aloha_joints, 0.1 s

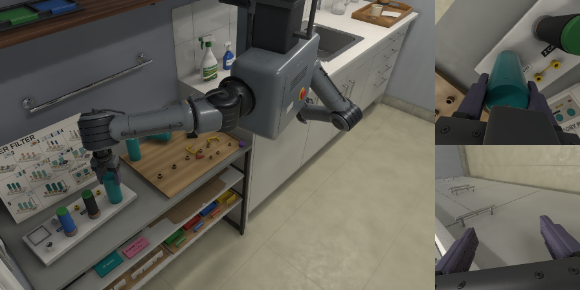R joints -56 -3 29 119 34 -48 -47, 19 -593 66, -4 -71 -70, -2 70 -71, 94. L joints 94 54 -122 93 -61 1 -113, 477 380 140, 0 1 -100, 88 47 0, 57. Torso joints 503. Base. Camera -387 925 1118, 41 -64 -65, -84 -54 0
[1.639, 0.940, -2.135, 1.617, -1.065, 0.011, -1.979, 0.61, -0.971, -0.058, 0.513, 2.075, 0.594, -0.844, -0.816, 1.00, 0.503, 0.000, 0.000, 0.000]

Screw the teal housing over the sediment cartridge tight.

[1.681, 0.917, -2.215, 1.618, -1.018, 0.041, -2.430, 0.58, -0.967, -0.058, 0.511, 2.065, 0.592, -0.836, -0.813, 1.00, 0.506, 0.000, 0.000, 0.000]
